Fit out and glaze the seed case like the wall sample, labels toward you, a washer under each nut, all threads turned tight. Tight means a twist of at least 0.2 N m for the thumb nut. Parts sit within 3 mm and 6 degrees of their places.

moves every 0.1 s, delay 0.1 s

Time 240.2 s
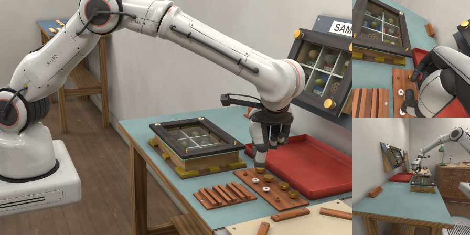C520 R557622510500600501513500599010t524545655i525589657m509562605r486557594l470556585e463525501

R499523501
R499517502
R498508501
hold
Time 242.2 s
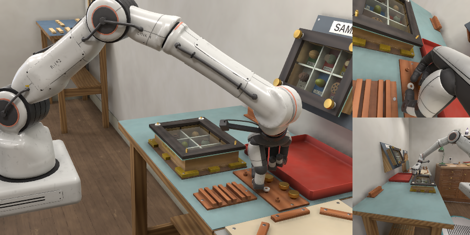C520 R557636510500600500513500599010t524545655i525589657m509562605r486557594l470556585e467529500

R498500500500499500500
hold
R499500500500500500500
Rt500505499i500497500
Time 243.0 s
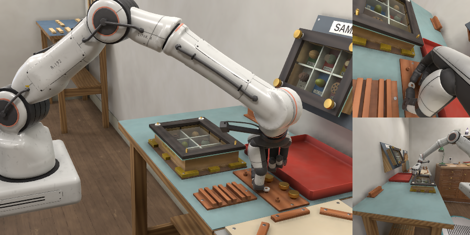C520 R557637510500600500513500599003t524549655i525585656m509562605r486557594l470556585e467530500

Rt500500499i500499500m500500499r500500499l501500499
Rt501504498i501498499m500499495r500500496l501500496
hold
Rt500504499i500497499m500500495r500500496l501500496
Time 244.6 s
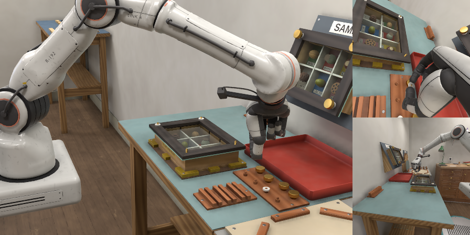C520 R554617517501600500513500599003t525550654i526583657m509564591r486559582l469559574e460522504

R483497545
R484498542
R486499536
R491503523
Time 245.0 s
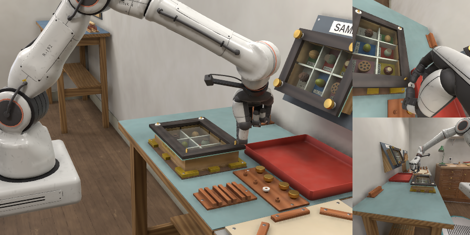C520 R548616536500600500513500599003t525550654i526583657m509564591r486560582l469559574e454515512

R495507511
R498505503
hold
hold
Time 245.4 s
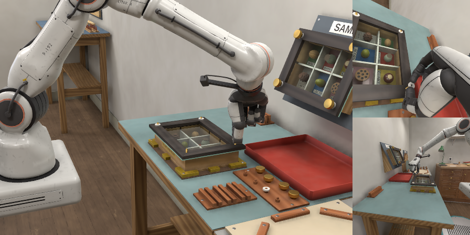C520 R546618541500600500513500599003t525550654i526583657m509564591r486560582l469559574e452514514

hold
hold
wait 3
R499502499
R499505498501501499500t500503499i500496498
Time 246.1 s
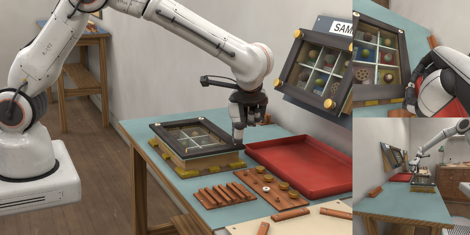C520 R546618541500600500513500599003t525550654i526583657m509564591r486560582l469559574e453514514

R498505499
R498504499
R499503500
R499503500
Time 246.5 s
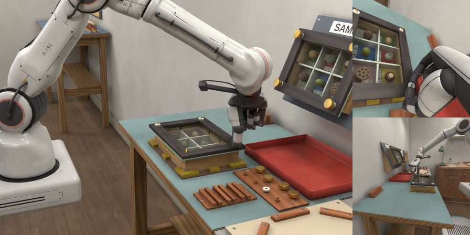C520 R546621540501600501514499599003t525550654i525583656m509564591r486560582l469559574e453514513

R499501500
hold
hold
Rt500501499i500498499
Rt500501500i500499500
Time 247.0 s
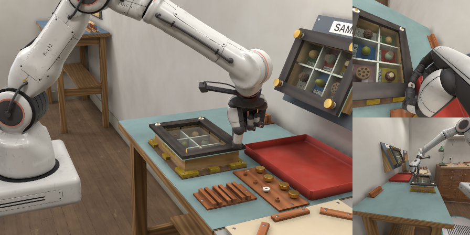C520 R546621540501600501514499599003t525550655i526583656m509564591r486560582l469559574e453515513

Rt500499500i500501500
Rt500498500i500502500
Rt500498500i499503500
Rt500497500i499503500
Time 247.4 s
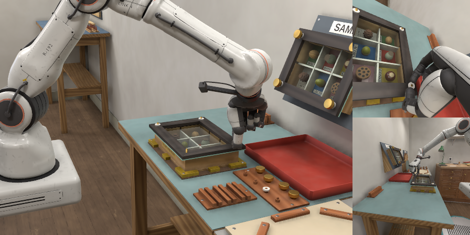C520 R546621540501600501514499599005t524548655i526584656m509564591r486560582l469559574e453515513

Rt500496500i499505500
Rt500495500
Ri499504500
Ri500502501
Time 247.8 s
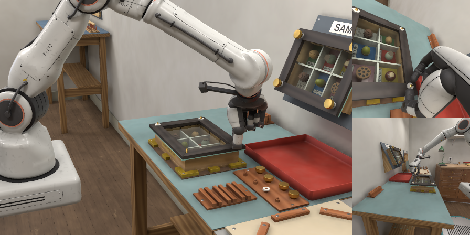C520 R546622540501600501514499599011t524544654i525589655m509564591r486560582l469559574e453515513

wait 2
Rt501501500
R499498499t500503500i499499501m499498514r501498512l500497511
R499491499t500505499i500498500r501498511l500497510
R501483496500502500500t500509497i501493497m500499507r500499506l500498505
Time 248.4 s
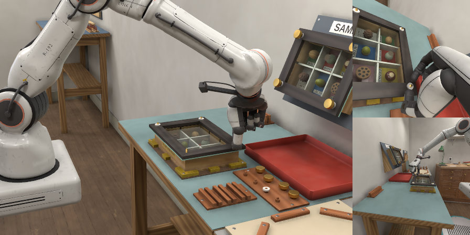C520 R546621540501600501514499599012t525543654i525590656m509563594r486559584l469558576e453515513

R506484482500507500500t501513495i502488494m500500496r499500496l501501496
R510491468500513500500t500498501i500500501m500501502r499500502l501500501
R513497460500516500500m500500503r500500503
R515499457500518500500m500500503r500500503l500500502
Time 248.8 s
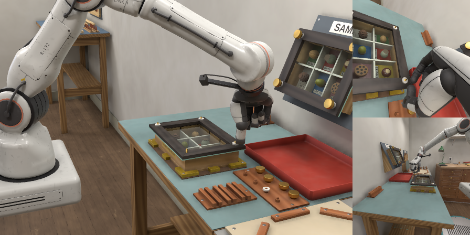C520 R549616533501600501524499597000t525554651i526582653m509561600r486557589l470556580e451513511

R515500456499518500500m500500502r500500502l500500501
R514499456499518500500
R514499457499518499500
R514502459499517499500l501500501
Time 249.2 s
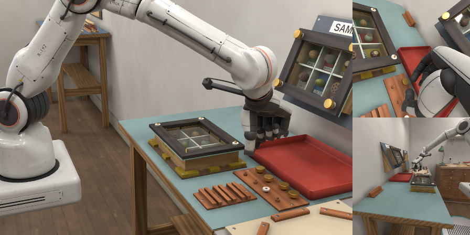C520 R556616513500600501550499587008t524545654i525588657m509561605r486557593l469556584e451514505

R511510468499513499500
R507519478499509499500
R503526489499505499500
R501528497
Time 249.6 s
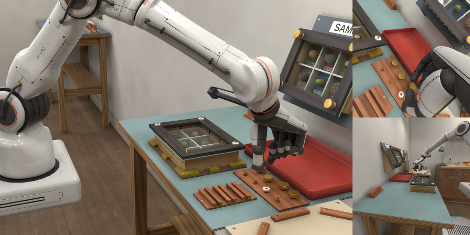C520 R561620499500600501567499574009t524545654i525588657m509561605r486557594l470556585e453517500

R499524500
R498518501
R498509501
R499502501499500500500
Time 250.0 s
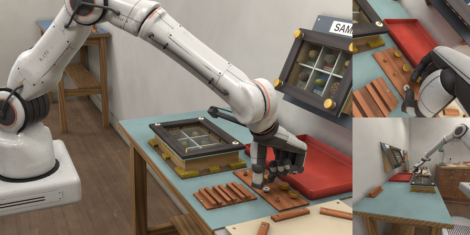C520 R561631497500600501568499574009t524545654i525588657m509561605r486557594l470556585e456520499

hold
hold
hold
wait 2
R499498501
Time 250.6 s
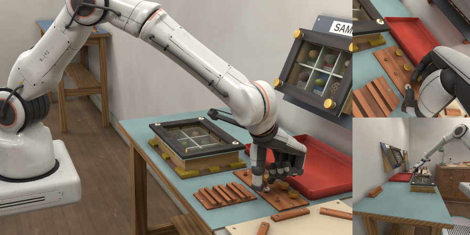C520 R561632498500600500568500574009t524545654i525588657m509561605r486557594l470556585e456520499

hold
hold
hold
R499504500
R498509500
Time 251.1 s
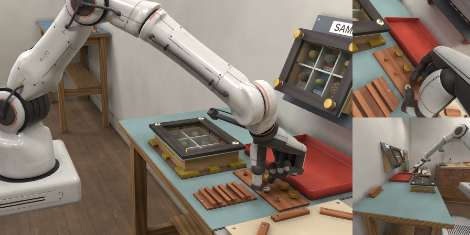C520 R561632498500600500568500574009t524545654i525588657m509561605r486557594l470556585e456520499

R498511500
R499508501
R499504501
R499501500500500499500
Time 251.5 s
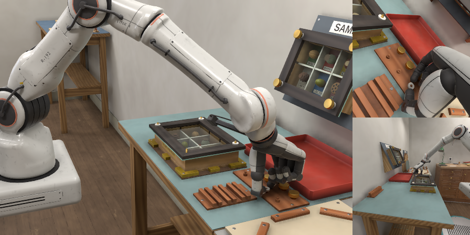C520 R561636498500600500568500574009t524545654i525588657m509561605r486557594l470556585e458521499

hold
hold
Rt500503500i500497500
Rt500505500i500495500
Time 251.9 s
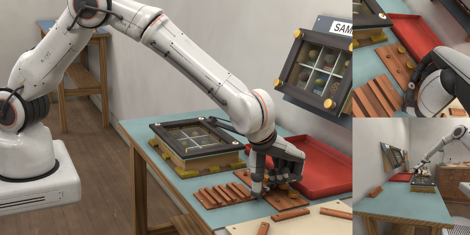C520 R562636498501600500568499574008t524545654i525588656m509561605r486557594l470556585e458521499

hold
Rt500503500i501495500
Rt500499500i500499500
Rt500501499i500498499m500501498r500500498l500500498
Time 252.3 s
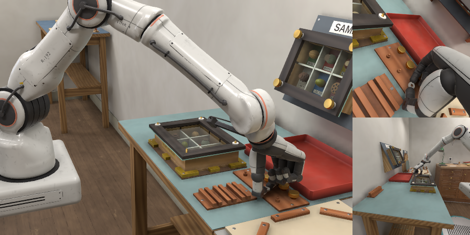C520 R562636498501600500568499574003t524549655i526584657m509561605r486557594l470556585e458521499

Rt500502498i500498498m500500495r500500496l501500496
Rt501504499i501496499r500500496
Rm500500495r500500496l501501496
Rm500500496r500500496l501501496
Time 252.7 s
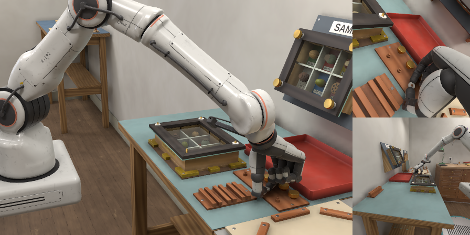C520 R561637498501600500568499574002t524549654i526583656m509561600r486557590l470556581e458521499

Rt500503499i500497499m500500496r500500496
R498498501m500500496r500501496l500501497
R498494501m500500496r500501496l500501497
R499488500
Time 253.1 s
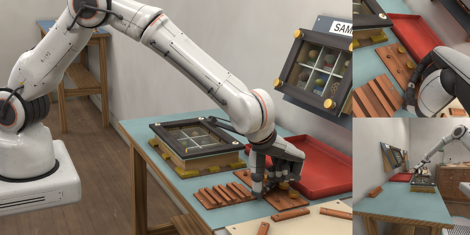C520 R561636498501600500568500574002t524549655i526583656m509562595r486558585l470557577e458521499

R500481500m500501497r499501497l500501498
R499474500
R495465502
R489460505r500502499
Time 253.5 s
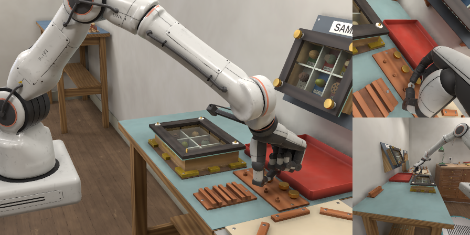C520 R561627498501600500568499574003t524549655i526583656m509563592r486558582l469559574e455518500

R476468513
R462483520
R456493524
R454498525
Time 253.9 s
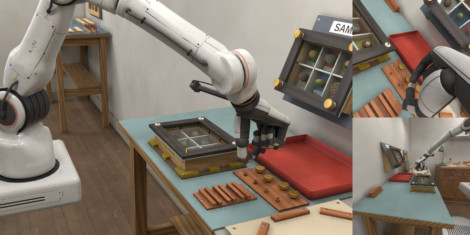C520 R549616504502600500568499573003t524549655i526583656m509563591r486560581l469559574e443510504

R453500524
R453500524
R455499524
R455500524
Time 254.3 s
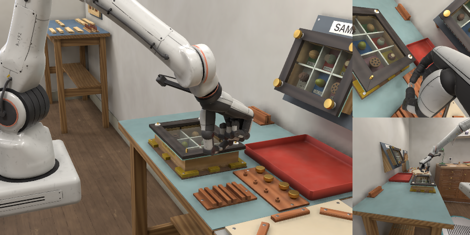C520 R529616515502600500568499573003t524549655i526583656m509563591r486560581l469559574e426502511

R458500522
R463501519
R476504512
R488507506
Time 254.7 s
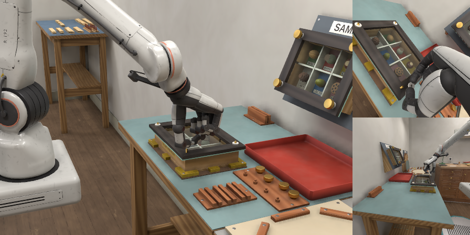C520 R512616524502600499568499573003t524549655i526583656m509563591r486560581l469559574e409499516

R496506502
R499502501
hold
hold
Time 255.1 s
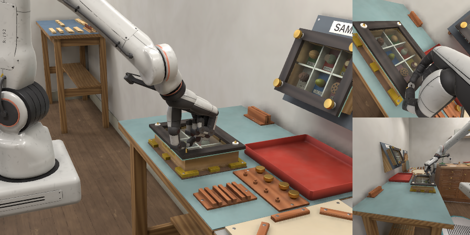C520 R511618525501600500568499573003t524549655i526583656m509563591r486560581l469559574e407498517

hold
hold
R500500499
R501501499
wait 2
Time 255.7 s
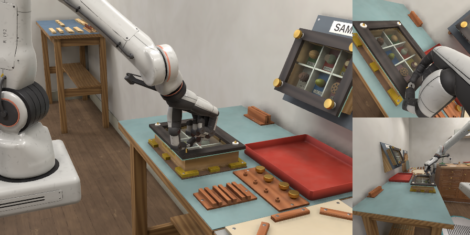C520 R511619525501600500568499574003t524549655i526583656m509563591r486560581l469559574e408499517

hold
R499502500500500501500
R500504500
R500505500
R500504500
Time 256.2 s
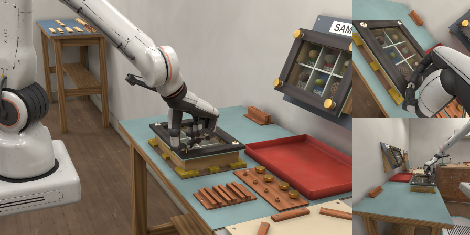C520 R511620525500600500568500574003t524549655i526583656m509563591r486560581l469559574e409499516

R499504500
R500503500
R500502500
hold
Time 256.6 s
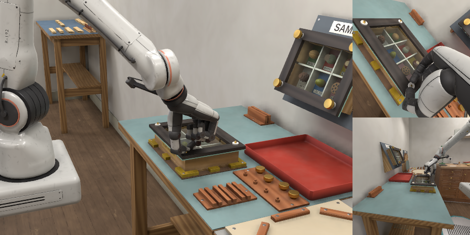C520 R511621525500600500568500574003t524549655i526583656m509563591r486560581l469559574e410499516

hold
Rt501504498i500498499
Rt501502499i500499500
Rt500499500i500499500
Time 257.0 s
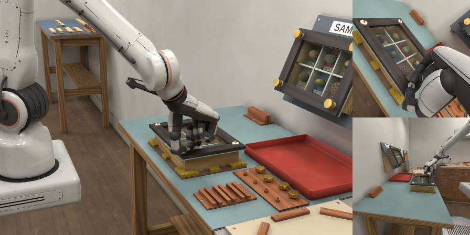C520 R511622525500600500568500574003t524549654i526583656m509563591r486560581l469559574e410499516

Ri500501500
Rt500498500i500502500
Rt500498500i500503500
Rt500497500i500504500
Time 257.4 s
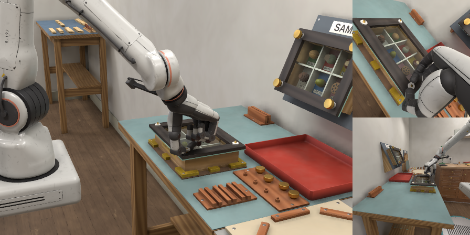C520 R511622525500600500568500574005t524547655i526584656m509563591r486560581l469559574e410499516

Rt500497500i499505500
Ri499505500
Rm500500502r500499502l500499502
hold
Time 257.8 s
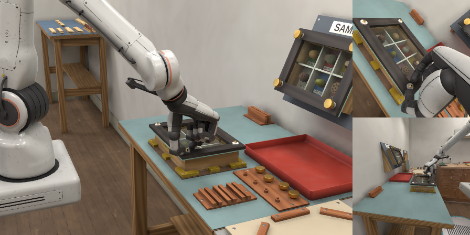C520 R511622525500600500568500574011t524544655i525589656m509563591r486560582l469559574e410499516

Ri500499500
hold
hold
R499491500
R499481500
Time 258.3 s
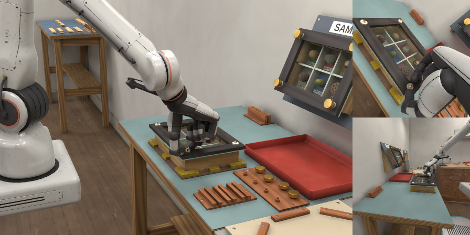C520 R511621525500600500568500574011t524543655i525589656m509563593r486559584l469558576e410499516

R500472500i500500501m500499506r500499503l501499503
R500469500i500501501m500499508r500499506l501498506
R500474500m500500508r500499506
R500481500m500500503r500499506l501499505
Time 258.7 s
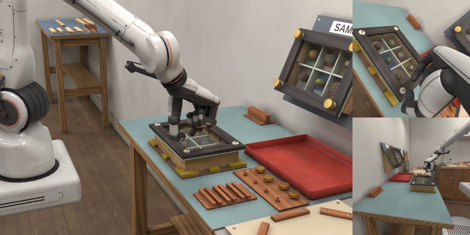C520 R511609525501600500568500574011t524543655i525589657m509562600r486558588l469556580e404498518

R500491500m500500503r500500503
Rm500500503r500500503
Rr500500502l500500501
Rm500500502
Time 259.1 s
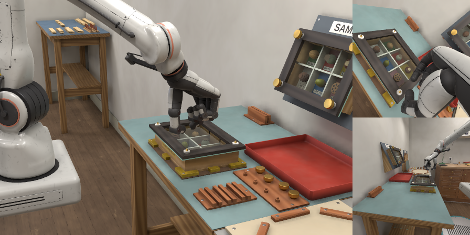C520 R511606525500600500568500574011t524543655i525590657m509562604r486558593l470555584e402498518

hold
Rt500496506i498506508
Rt500481518i496524519
Rt500461522i495545520
Rt500453515i499545511
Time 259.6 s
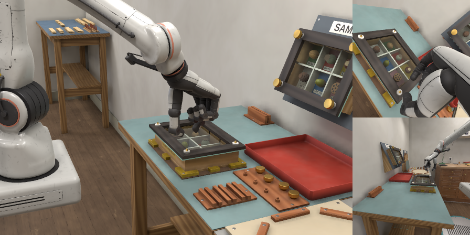C520 R511606525500600500568500574031t524532667i521606672m509562605r486557594l470555584e402498518

Rt498461503
Rt498479498i502514497
Rt498491497
hold
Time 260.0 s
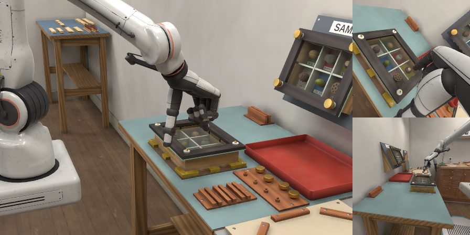C520 R511606525500600500568500574096t522486676i522644678m509562605r486557594l470555584e402498518

Rt499499500
hold
hold
hold
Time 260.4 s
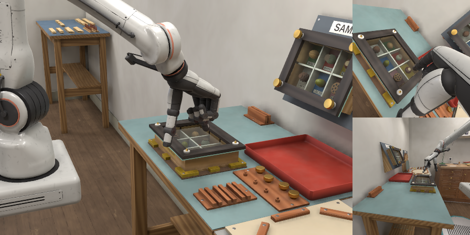C520 R511606525500600500568500574097t521485675i522643678m509562605r486557594l470555584e402498518

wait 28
R504500499500503500500t500506501i500498500
R510500498500507500500t500511501i500492500
R516500496500511500500t500515501i500491500
R520501495500513500500i500493499
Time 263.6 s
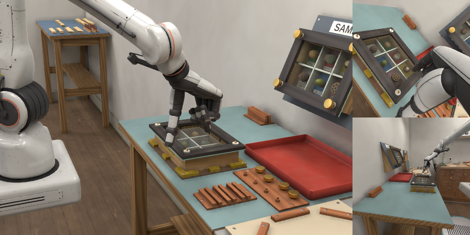C520 R513606525500600500571500570090t521489676i522638679m509562605r486557594l470555584e403498518

R523501494500515499500i499492499
R526501494500517499500t500503498i500489499
R526501494499517499500t500508500i500489500
R526502494499518499500t500513500i500488500
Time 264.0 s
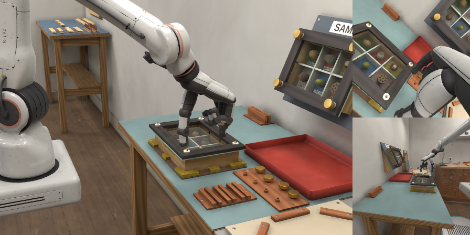C520 R523607522499600501585500552072t521501676i521626678m509562605r486557594l470555584e407498517

R525501494499518499500t500512500i500487500
R526501494499517498500t500511500i500488500
R527500494499517498500t500511500i500488500
R526501494499517499500t500511500i500488500
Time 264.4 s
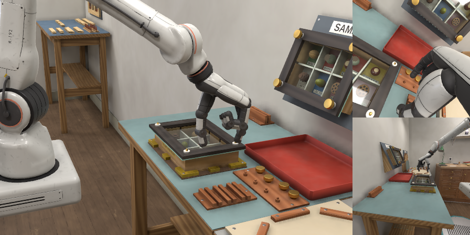C520 R535608519499600501596501527050t521515677i522611678m509562605r486557594l470555584e413499517

R526500494499518499500t500510500i500488500
R526501494499518498500t500510500i500490500
R526501494499517498500t500510500i500495500
R526501494499517499500t500511500i500497500
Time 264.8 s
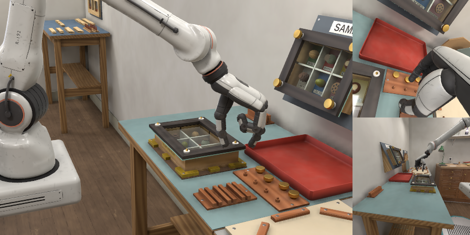C520 R547609517499600501600501501030t521528677i522597678m509562605r486557594l470555584e421500517

R526500494499517499500t500502499i500496499
R526500494499517499500t500508498i501488497m500500497r500500497l501501498
R524500494499516499500t500503500i499500500m500500501r499500500l501500500
R520501494499513498500t500506500i500497500m499500500r500500499
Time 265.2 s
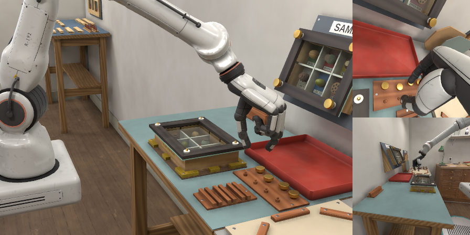C520 R559609514499600501597501475019t522536676i522590677m509562604r486557593l470556584e431503518

R513505496499509499500t501512498i501491498m500500497r500500497l500500498
R505509498t500499500i500502500m500500501r500500501l500500501
R501506499499501499500i499506501l500500501
Rt499493502
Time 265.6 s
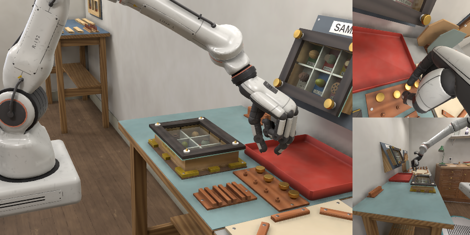C520 R565612513500600501592501462005t522546675i523584676m509561602r486557591l470556583e438506518

Ri499504501
hold
hold
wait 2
R498499499
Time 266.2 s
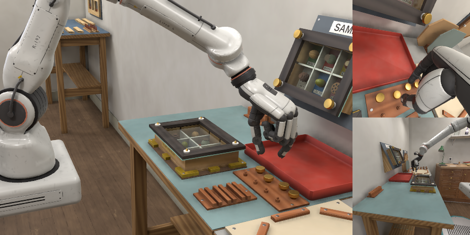C520 R565612512501600501592500462017t521539677i522593678m509562606r486557594l470555585e438506519

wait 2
R499499500
hold
R499502500
R499509500
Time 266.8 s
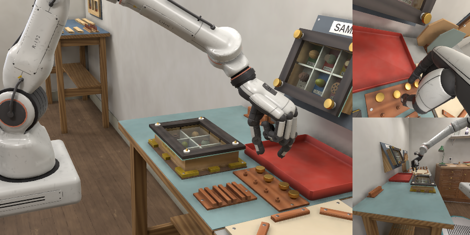C520 R565612512501600501592499462017t521539677i522593678m509562606r486557594l470555585e438506518

R499516500
R499520500
R499520500
R499519500
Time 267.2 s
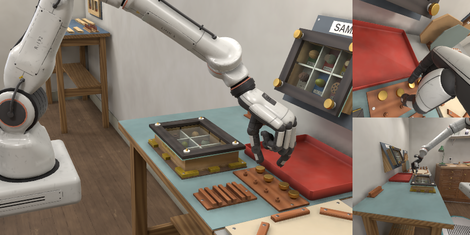C520 R565620512500600501592500462017t521539677i522593678m509562606r486557594l470555585e441507519

R499516500
R499516500
R499514500
R499513500
